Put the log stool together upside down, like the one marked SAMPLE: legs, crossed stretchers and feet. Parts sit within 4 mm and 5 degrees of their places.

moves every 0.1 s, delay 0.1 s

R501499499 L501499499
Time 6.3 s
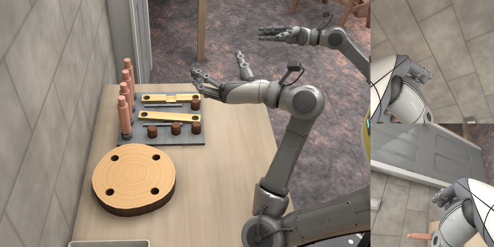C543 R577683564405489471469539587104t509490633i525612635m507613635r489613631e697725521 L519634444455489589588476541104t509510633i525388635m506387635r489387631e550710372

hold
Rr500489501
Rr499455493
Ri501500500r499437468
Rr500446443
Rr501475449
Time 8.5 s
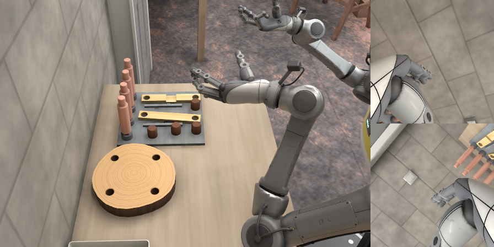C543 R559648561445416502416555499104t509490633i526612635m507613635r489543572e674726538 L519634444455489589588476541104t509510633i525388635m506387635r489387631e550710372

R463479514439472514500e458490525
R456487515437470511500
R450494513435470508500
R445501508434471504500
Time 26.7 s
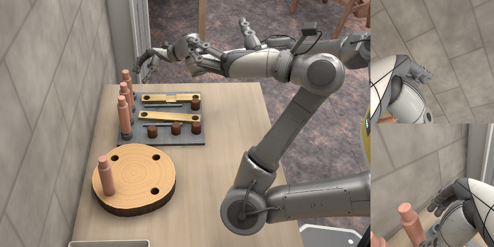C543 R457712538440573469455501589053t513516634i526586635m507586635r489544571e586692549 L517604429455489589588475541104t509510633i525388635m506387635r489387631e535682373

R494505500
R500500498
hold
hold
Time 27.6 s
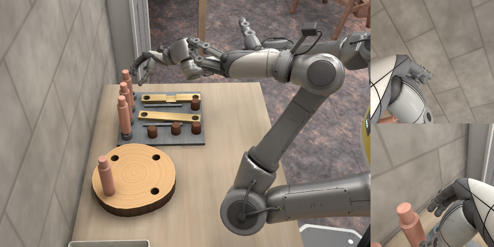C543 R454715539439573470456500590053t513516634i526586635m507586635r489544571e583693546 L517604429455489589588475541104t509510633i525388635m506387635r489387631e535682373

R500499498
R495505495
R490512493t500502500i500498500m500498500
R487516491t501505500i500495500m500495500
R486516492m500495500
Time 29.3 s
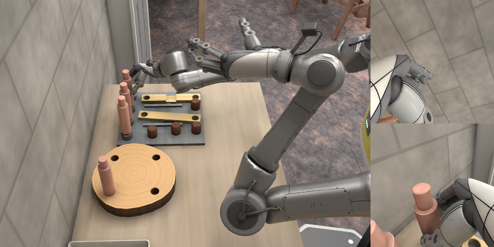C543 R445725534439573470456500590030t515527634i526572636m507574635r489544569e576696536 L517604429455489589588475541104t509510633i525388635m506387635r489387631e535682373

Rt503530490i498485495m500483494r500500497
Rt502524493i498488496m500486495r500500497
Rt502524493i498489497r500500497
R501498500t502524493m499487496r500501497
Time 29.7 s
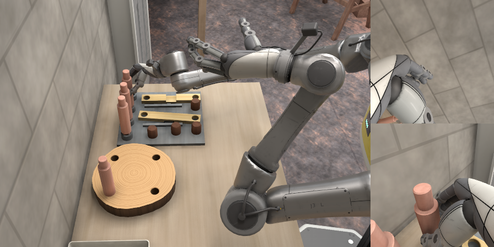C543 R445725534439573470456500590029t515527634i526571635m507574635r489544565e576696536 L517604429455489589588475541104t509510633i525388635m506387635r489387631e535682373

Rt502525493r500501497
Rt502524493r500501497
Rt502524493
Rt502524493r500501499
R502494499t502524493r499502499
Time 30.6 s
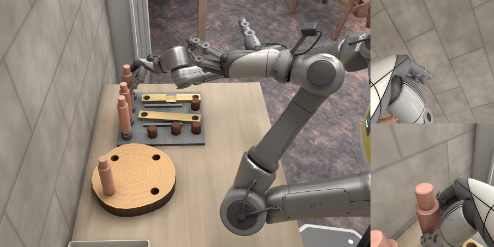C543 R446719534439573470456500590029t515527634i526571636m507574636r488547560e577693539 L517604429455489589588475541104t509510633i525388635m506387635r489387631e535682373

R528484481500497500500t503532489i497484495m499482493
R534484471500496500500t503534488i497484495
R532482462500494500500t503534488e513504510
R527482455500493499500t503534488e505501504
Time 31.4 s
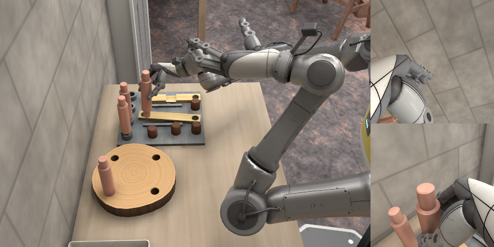C543 R466705503444573462444499583029t515527634i525571635m506574636r488547560e584697544 L517604429455489589588475541104t509510633i525388635m506387635r489387631e535682373

R508485445500493499500t503534488e481499481
R507486445500493500500t503534488e481498479
R506488445500493500500t502534488e481498477
R506489446500493500500t502534488e481499475
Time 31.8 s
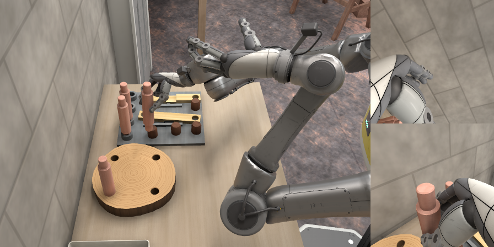C543 R470699477449574456435499576029t515527634i525571635m506574636r488547560e574696534 L517604429455489589588475541104t509510633i525388635m506387635r489387631e535682373

R506493446501493500500t502534488e481499474
R506495445501493500500t502534488e482500472
R507498445500493499500t502534488e484501470
R507504446500493499500t502533488e487503470
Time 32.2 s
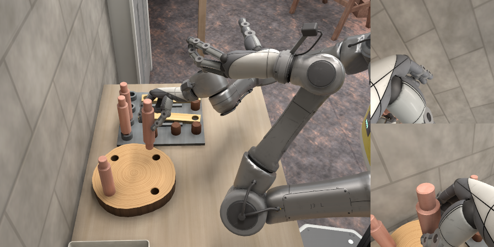C543 R472697455453574453428499570029t515527634i525571635m506574636r488547560e568696525 L517604429455489589588475541104t509510633i525388635m506387635r489387631e535682374

R507510448500494500500t502533488e490506470
R507519454500494500500t502533488e495510473
R506527465500495500500t502533488e501513480
R505530478499496500500t502533488e505514488
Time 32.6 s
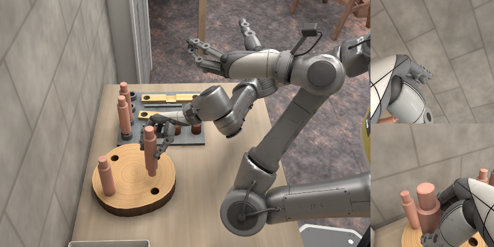C543 R475704434458575449422499563029t515527634i525571635m506574636r488547560e564698512 L517604428455489589588475541104t509510633i525388635m506387635r489387631e535682374

R503529490t501533488e507514495
R502520498500499501500t501533488e506509499
R502508500t501533488
Rt501533488
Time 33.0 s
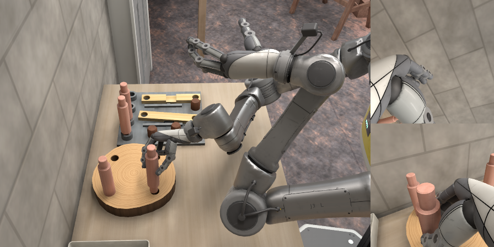C543 R476715430459575448420499561029t515527634i525571635m506574636r488547560e567704509 L516604429455489589588475541104t509510633i525388635m506387635r489387631e535682373

Rt501533488
Rt501533488
Rt501533488
Rt501533488
R501499502t501533488
Rt501533488
Rt501533488
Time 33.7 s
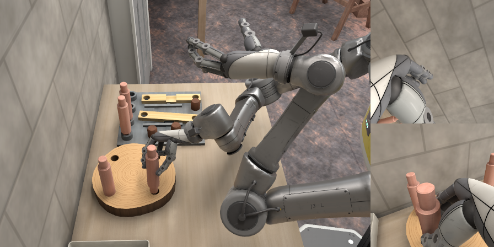C543 R476715430459575448420499560029t515527634i525571635m506574636r488547560e567704509 L517604428455489589588475541104t509510633i525388635m506387635r489387631e535682373

R501498500t500533488
Rt500533488m500482493
Rt500533488
R501499499502500499500t500533488
R501500499504500498500t500533488
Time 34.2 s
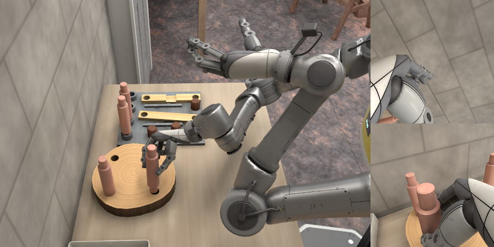C543 R476715430459575448420499560029t515527634i525571635m507574636r488547560e567704509 L517604429455489589588475541104t509510633i525388635m506387635r489387631e535682373

R501501499t500533488
R501503500t500533488
R501506501t500533488
R501508501t500533488
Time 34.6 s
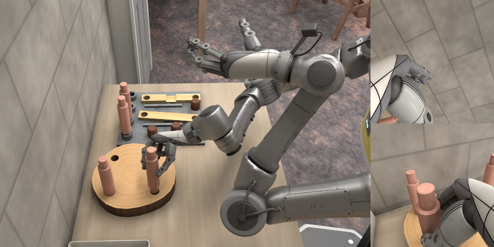C543 R476717430460577450420498560029t515527634i525571635m507574636r488547560e566703508 L517604428455489589588475541104t509510633i525388635m506387635r489387631e535682373

R501510500t500533488
R502511500t500533488
R501510500t500533488
Rt499533488
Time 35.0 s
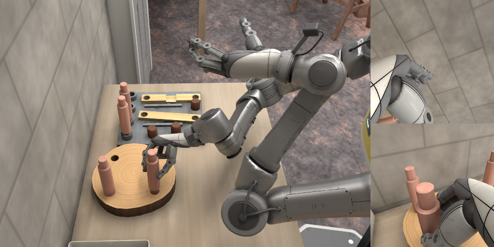C543 R476719430460577450420498560029t515528634i525571635m507574635r488547560e568705508 L517604428455489589588476541104t509510633i525388635m506387635r489387631e535682373

Rt499533488
Rt499533488
Rt500538485i498481493m499479491
R500510501t501541482i497479492m499478490
R500513501t501542482i497478492m499477490
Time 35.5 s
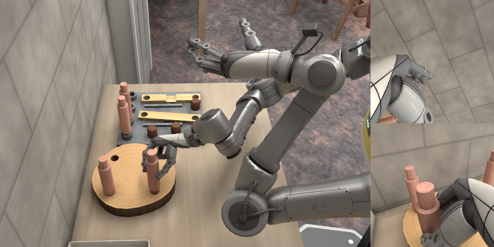C543 R476719430460577450420498560028t515528634i526571635m507574635r488547560e568705508 L517604428455489589588475541104t509510633i525388635m506387635r489387631e535683373

R500513501t501542482
R500512500t501542482
R500511500t502542482
Rt502542482
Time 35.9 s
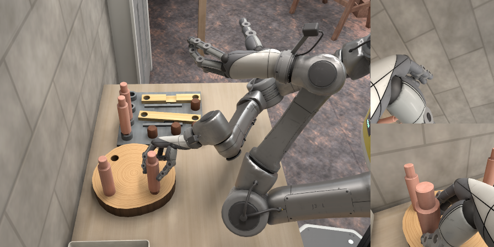C543 R476721430460577450420498560028t515528634i527570635m508573635r488547560e568706508 L517604428455489589588475541104t509510633i525388635m506387635r489387631e535683373

Rt502542482
Rt502542482
Rt502542482
R500512501t502542482e501501501
R500516501t502542482
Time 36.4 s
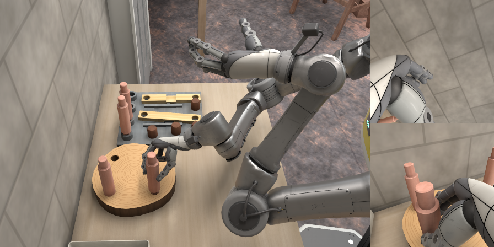C543 R476722429460577450420498560028t515528634i527570635m508573635r488547560e568706508 L517604428455489589588475541104t509510633i525388635m506387635r489387631e535683373

R500517501t502542482
R500517500t502542482
R500515500t502542482
R500513501t502542482
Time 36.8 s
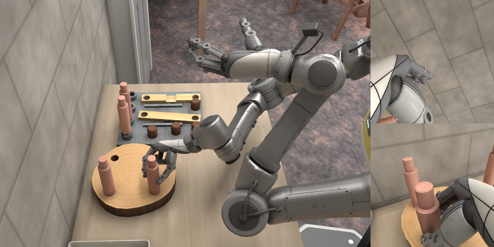C543 R476725429460577450420498560028t515528634i527570635m508573635r488547560e569707508 L517604429455489589588475541104t509510633i525388635m506387635r489387631e535683373

Rt505543481
Rt505543481
R500511500t505543481
Rt505543481
R500510500t505543481
R500505501t505543481
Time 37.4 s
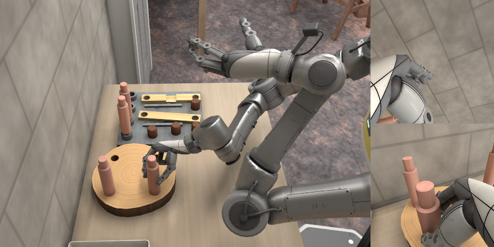C543 R476726430460577450420498560028t515528634i527570635m508574635r488547560e569708508 L517604429455489589588476541104t509510633i525388635m506387635r489387631e535683373

R501500501500500500500t504533488i497484495m498483494
R501499501t501512497i499495498m499494498
R501499501t500500499i500501500m501500500
R502499501t500500499m501501500
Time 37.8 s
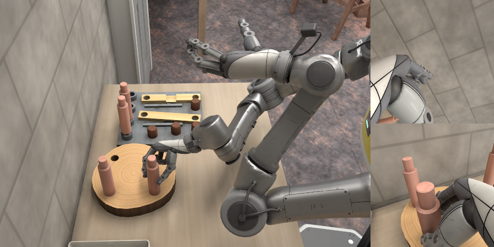C543 R476725430460577450420498560029t515527634i527571635m507574635r488547560e569708508 L516604428455489589588475541104t509510633i525388635m506387635r489387631e535683373

R503497502t500501500i500501500
R505491506t500501500m500501500
R508485510t500499500i500502500m500502500e500495512
R510482512t499495500i499506500m500506500r500499503e500494514
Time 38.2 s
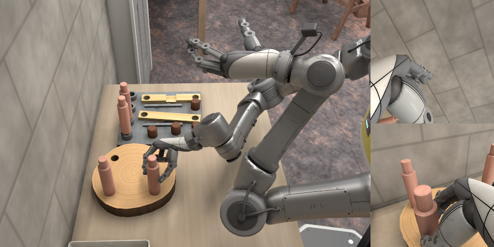C543 R477723431460577450420498560034t514525634i527574635m508576635r488547560e570708509 L516604428455489589588475541104t509510633i525388635m506387635r489387631e535682373

R509483513t499491500i499510500m499509500r501497507e501494513
R503487520499502500500t499491500i499511500m499510500r501497507e503495514
R497492528499503500500t499495500i499507500m499506500r500498507e505496517
R494495539500505500500i499502500m499501500e507496521
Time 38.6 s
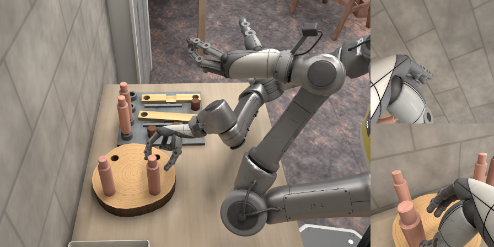C543 R479717439459576450422498562053t513516634i526585635m507586635r489544567e571705515 L517604428455489589588475541104t509510633i525388635m506387635r489387631e535682373

R493494548500507500500r500500503e509495525
R494494551499507501500e511495526
R495494551499507501500e513496525
R496494551499508500500r500500501e513496523
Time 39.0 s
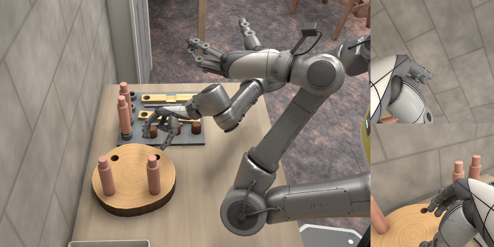C543 R475715460454575454428498569054t513515634i525585635m507586635r489544571e575704526 L517604429455489589588475541104t509510633i525388635m506387635r489387631e535682373

R496494552499509500500e512495521
R496494552500509501500e512494520
R496495551500509501500e512494519
R495496551499509501500e511494517
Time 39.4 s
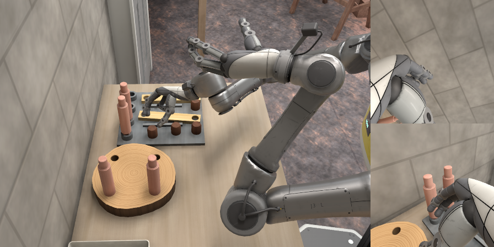C543 R473713483448575459437499578054t513515634i525585635m507586635r489544571e581701537 L517604429455489589588475541104t509510633i525388635m506387635r489387631e535682373

R493496550499509501500e509494515
R490497550500508500500e505493511
R485499548500508500500e501492507
R477502543500508501500e494492500
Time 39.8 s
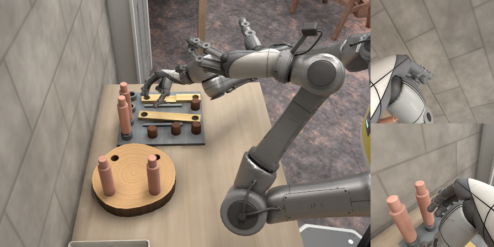C543 R468711506443574465447500585054t513515634i525585635m507586635r489544571e585698544 L517604429455489589588475541104t509510633i525388635m506387635r489387631e535682373

R472504535500507501500
R474505521500505501500
R479505509500503501500
R489503502500502500500
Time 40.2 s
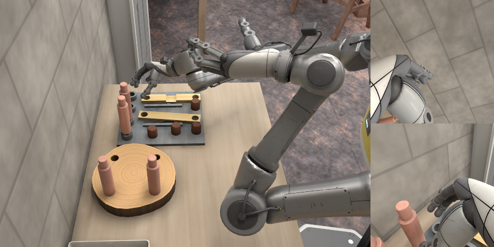C543 R456714520439573469455500589054t513515634i525585635m507586635r489544571e582696543 L516604429455489589588475541104t509510633i525388635m506387635r489387631e535682373

hold
R501499498
hold
hold
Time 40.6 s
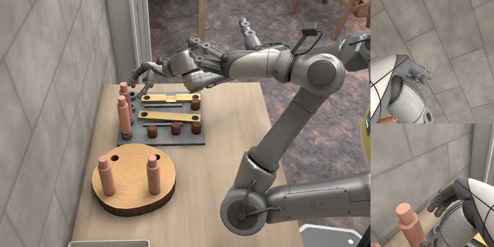C543 R454715520439573470456501590054t513515634i525585635m507585635r489544571e580695540 L517604429455489589588475541104t509510633i525388635m506387635r489387631e535682374

hold
R501499498
R501498497
hold
hold
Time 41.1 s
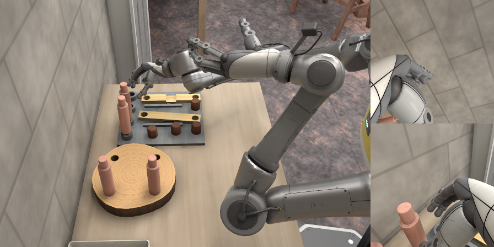C543 R454715520439573470456500590054t513515634i525585635m507585635r489544571e580696540 L517604429455489589588475541104t509510633i525388635m506387635r489387631e535682373

hold
R495506496
R489513493t500502500i500498500m500498500
R486516492t501505500i500495500m500495500
R486516492i500495500
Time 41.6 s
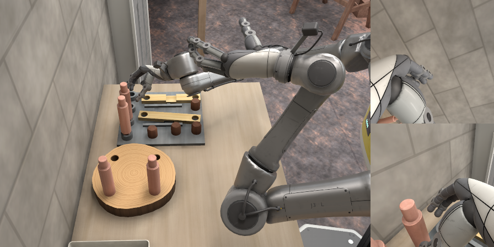C543 R452718519439573470456501590053t513516634i525585636m507585635r489544571e578696537 L517604429455489589588475541104t509510633i525388635m506387635r489387631e535682373

R488514492t501504500i500495500m500495500e489501485
R490512493t501504500i500495500m500495500e490500487
R495506497i500495500m500495500
Rt500503500i500495500m500495500
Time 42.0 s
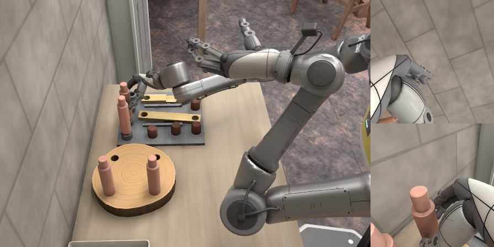C543 R446725516439573470456501590041t514521634i525579636m507579635r489544571e574697531 L517604429455489589588475541104t509510633i525388635m506387635r489387631e535682374

Rt501503500i500495500m500495500
Rt501503500i500495500m500495500
R501499499t500499500i500495500m501500500
Ri500494500m500501500
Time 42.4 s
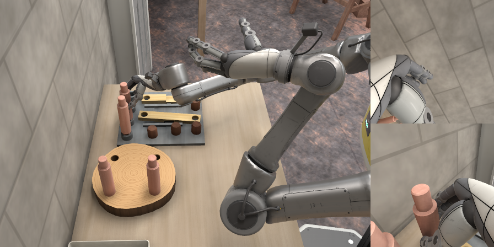C543 R445725515439573470456500590033t514523634i525573636m507574636r489544571e573697531 L517604429455489589588475541104t509510633i525388635m506387635r489387631e535682374

Rt501507499i500497499m500496499r500500499
Rt502521495i499493497m499490496r500500497
Rt502523495i499493497m500489496
Rt502523494i498491497m500489496r500500497
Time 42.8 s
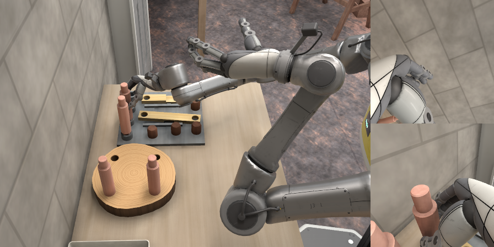C543 R445725515439573470456501590030t514525634i526570635m507573635r489544570e573697531 L517604429455489589588475541104t509510633i525388635m506387635r489387631e535682374

Rt502523494i498490497m500488496r500500497
Rt502523494r500500497
R502498500t502523494r500500497
Rt502523494r500501497
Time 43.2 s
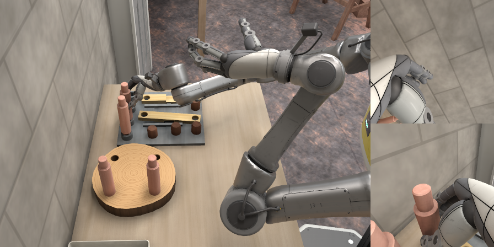C543 R445725515439573470456501590030t514525634i525570635m507573635r489544566e573697531 L517604429455489589588475541104t509510633i525388635m506387635r489387631e535682374

Rt502523494r500501497
Rt502523494r500501497
Rt502523494r500501497
Rt502523494
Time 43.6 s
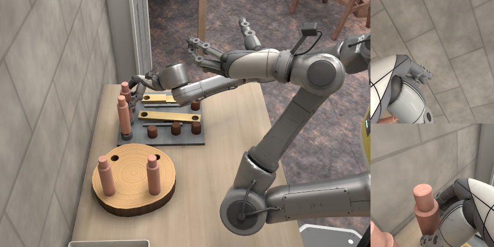C543 R446725516439573470456501590030t514525634i525570635m507573635r489545562e573697531 L517604429455489589588475541104t509510633i525388635m506387635r489387631e535682374

R501493499t502523494r500501499
R501484499t502523494i499490497r500501499
R501473499t502523494
R500465499500499500500t502525493i499489497m499487495
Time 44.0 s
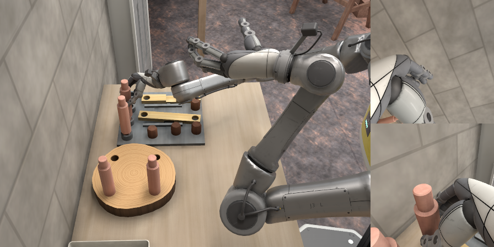C543 R445719516439573470456500590030t514525634i526570635m507573635r489546560e573695532 L517604429455489589588475541104t509510633i525388635m506387635r489387631e535682374

R494459497500497500500t502526493i498488497e487478501
R485453493501496500500t502529491i498487496m499485494e480470495
R478454485501496500500t503532489i498485495m499483493e474468485
R474460476500496499500t503532489i498485495e472470475
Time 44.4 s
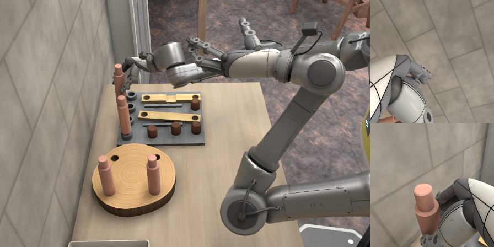C543 R441703514440574468452500588029t515526634i526570635m507573635r489546560e568688532 L517604429455489589588475541104t509510633i525388635m506387635r489387631e535682373

R476465468500496499500t503532489e473473470
R483469460500496500500t503532489e477478470
R492476455501495500500t502531489e482485473
R501484451501495500500t502531489e488492478
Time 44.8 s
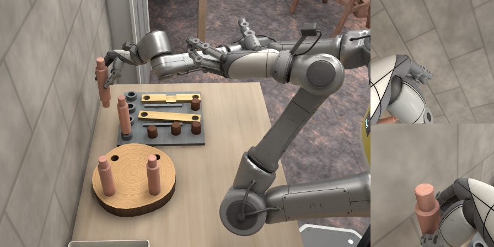C543 R431688496444574463446501584029t515526634i526570635m506573635r489546560e556675519 L517604429455489589588475541104t509510633i525388635m506387635r489387631e535682374

R508494450500495500500t502531489
R513506451500495499500t502531489
R515520456500496499500t502531489
R514532462500496500500t502531489
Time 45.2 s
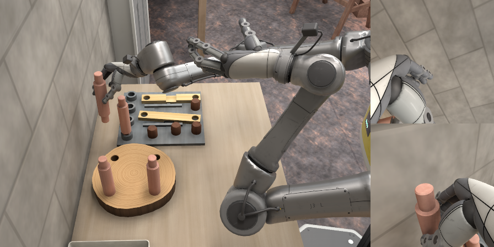C543 R435689477447575460440501580029t515526634i526570635m506573635r489546560e555676514 L517604429455489589588475541104t509510633i525388635m506387635r489387631e535682374

R511540471500495500500t502531490e505523490
R508544479499496499500t502531490e506521491
R506540486499497499500t502531489e506519491
R504532493500498500500t502531489e505515493
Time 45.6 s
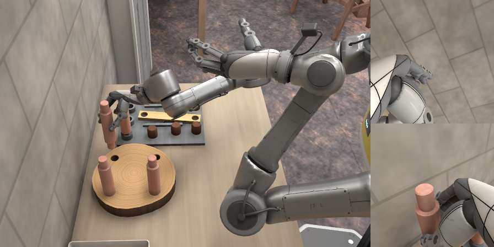C543 R439708465450575457436502577029t515526634i526570635m506573635r489546560e557686510 L517604429455489589588475541104t509510633i525388635m506387635r489387631e535682374

R502519498t502531489
R502507499t502531489
R502500500t502531489
Rt502531490
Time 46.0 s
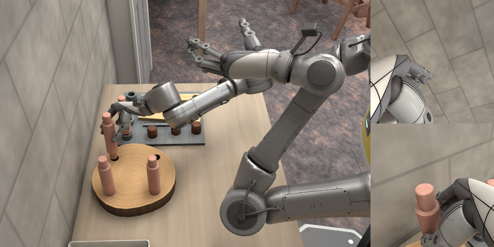C543 R439715464451575456435501576029t515526634i526570635m506573635r489546560e559691509 L517604429455489589588475541104t509510633i525388635m506387635r489387631e535682374

Rt502531490
Rt502531489
Rt502531489
Rt502531489
Rt502531490
Rt502531490
R501499501t501531489
Rt501531489
Rt501531489
R502501499501500499500t501531490
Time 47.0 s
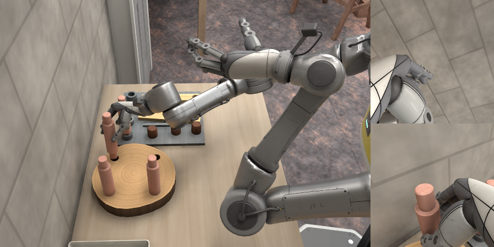C543 R439715464451575457435501576029t515526634i526570635m506573635r489546560e559691509 L517604429455489589588475541104t509510633i525388635m506387635r489387631e535682373

R502503499502500499500t501531490
R501506499t501531490
R501508499t501531489m500483493
R502510500t501531489
